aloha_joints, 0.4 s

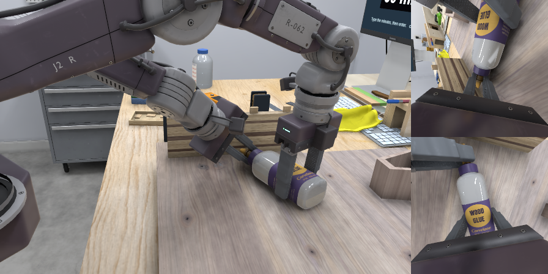R joints 29 61 51 4 69 -102, 517 -416 90, 2 7 -100, 95 -32 0, 61. L joints -55 75 40 -54 38 -16, 557 -289 96, 73 -17 -66, -63 22 -75, 18. Torso joints 720. Camera -14 -595 438, 73 54 -43, 60 -80 2
[-0.953, 1.314, 0.694, -0.940, 0.657, -0.287, 0.17, 0.498, 1.066, 0.892, 0.075, 1.198, -1.775, 0.55, 0.720]

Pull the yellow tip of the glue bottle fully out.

[-0.948, 1.300, 0.723, -0.951, 0.645, -0.274, 0.00, 0.497, 1.065, 0.893, 0.074, 1.196, -1.774, 0.52, 0.720]
